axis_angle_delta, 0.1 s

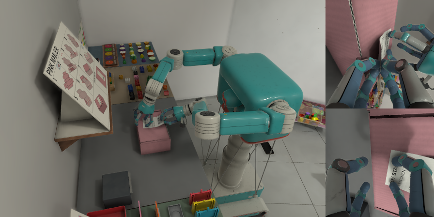R 596 -28 884, 34 1 -94, -68 70 -24, 57, tips 0 -35 123, 36 0 123, 0 35 123, -35 0 123. L 484 -24 885, 88 -20 -44, 44 71 55, 2, tips 0 8 122, 7 0 122, 0 -7 122, -7 0 122. Base. Camera 659 878 1721, -15 -75 -64, -98 19 0

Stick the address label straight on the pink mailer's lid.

right position: 0.2 -0.2 -0.3; rotation: -0.73 -0.55 -0.40 0.4; gripper: 5.7; thumb: 0.0 0.0 0.0; index: 0.6 0.0 0.2; middle: 0.0 0.1 0.1; ring: 0.0 0.0 0.0
left position: 0.2 0.0 -0.1; rotation: 0.13 0.98 -0.17 0.1; gripper: 0.0; thumb: 0.0 -0.4 -0.2; index: -0.5 0.0 -0.3; middle: 0.0 0.6 -0.4; ring: 0.6 0.0 -0.3
base: 0.0 0.0 0.0
